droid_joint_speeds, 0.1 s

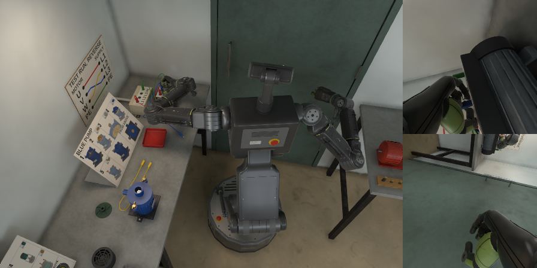R joints -42 40 51 131 89 -48 -102, 360 -423 966, 82 -31 -48, 35 94 0, 8, tips 17 31 106, 18 64 108, 7 43 74, -10 41 66, -22 39 59. L joints 54 68 -67 111 7 -98 29, 462 507 954, -15 86 -49, -98 -19 -4, 9, tips 15 -31 106, 19 -64 107, 7 -45 63, -10 -43 55, -22 -42 50. Torso joints 407. Base. Camera -849 277 2220, 61 0 -80, -4 -100 -3

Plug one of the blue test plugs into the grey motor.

[0.00, 0.00, 0.00, -0.01, 0.01, 0.00, -0.01, 0.92, 0.000, 0.000, 0.000, 0.000, 0.000, 0.000, 0.000, 0.000, 0.000, 0.000, 0.000, 0.000, 0.000, 0.000, 0.000, 0.07, -0.23, 0.01, 0.07, -0.04, -0.30, -0.07, 0.90, 0.000, 0.000, 0.000, -0.010, -0.006, 0.002, 0.000, 0.000, 0.000, 0.000, 0.000, 0.000, 0.000, 0.000, 0.000, 0.000, 0.000, 0.000, 0.00]
